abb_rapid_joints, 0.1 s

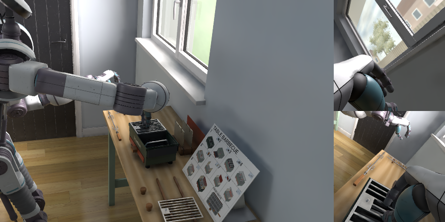R joints 93 34 -105 89 114 -42 -47, 671 -7 157, 0 1 -100, 6 100 1, 15, tips 20 42 153, 30 74 154, 5 80 155. L joints 4 26 9 111 -31 -44 56, 649 550 183, 60 41 -69, -56 -40 -73, 24, tips 22 -36 153, 30 -80 155, 6 -81 155. Torso joints 561. Base. Camera 43 -1601 1053, 38 82 -43, 92 -39 7
T_ROB_R: MoveAbsJ [92.9,34.2,-105.4,88.7,113.6,-41.6,-47.0], vmax, fine, tool0;
T_ROB_R: g_MoveTo 15.1;
T_ROB_R: Set_thumb [19.9,41.6,153.4];
T_ROB_R: Set_index [30.2,74.1,154.4];
T_ROB_R: Set_middle [5.4,80.1,154.9];
T_ROB_L: MoveAbsJ [3.7,26.2,9.0,111.4,-31.1,-43.6,55.9], vmax, fine, tool0;
T_ROB_L: g_MoveTo 24.5;
T_ROB_L: Set_thumb [21.6,-35.5,153.3];
T_ROB_L: Set_index [30.0,-80.3,154.5];
T_ROB_L: Set_middle [6.0,-80.5,154.5];
Set_torso [560.7];
Set_base [0.0,0.0,0.0];

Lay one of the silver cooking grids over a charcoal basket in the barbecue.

T_ROB_R: MoveAbsJ [92.5,34.1,-105.4,88.6,113.4,-41.3,-47.0], vmax, fine, tool0;
T_ROB_R: g_MoveTo 0.4;
T_ROB_R: Set_thumb [23.9,66.7,144.5];
T_ROB_R: Set_index [29.7,61.8,149.9];
T_ROB_R: Set_middle [5.7,71.6,151.8];
T_ROB_L: MoveAbsJ [3.7,26.2,9.0,111.4,-31.2,-43.6,56.0], vmax, fine, tool0;
T_ROB_L: Set_thumb [21.6,-35.6,153.3];
T_ROB_L: Set_index [30.1,-80.9,154.3];
Set_base [-0.1,0.0,0.0];
